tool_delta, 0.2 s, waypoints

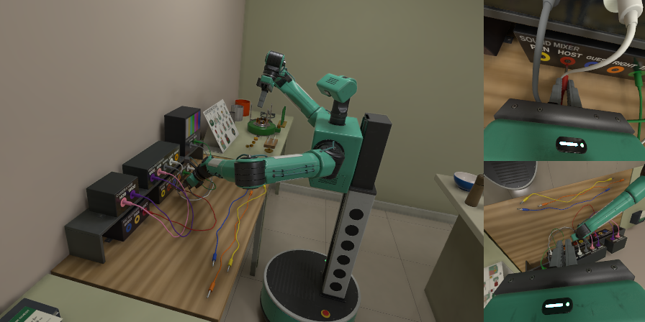R 112 332 1362, -23 93 -29, -25 -35 -90, 5. L -233 734 1244, -69 71 17, 25 0 97, 11. Base. Camera 785, 3 42 91, 100 -8 0

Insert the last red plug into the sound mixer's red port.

R500500500500500500502 L501500503500500500489 B500500500
